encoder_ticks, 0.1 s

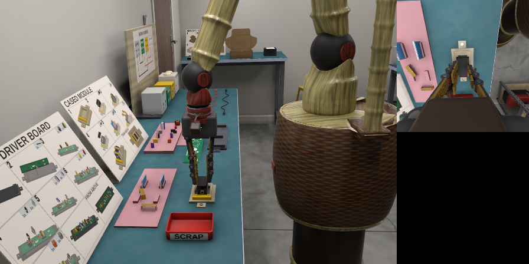R joints -27 11 40 105 0 25 120, 433 202 884, -1 -1 -100, -100 5 1, 25. Torso joints 261. Camera 394 1150 1339, 4 -94 -33, -100 -3 -4
1745,2169,2498,3248,2046,2328,3410,25,261

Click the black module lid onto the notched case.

1745,2171,2500,3247,2046,2324,3410,17,261
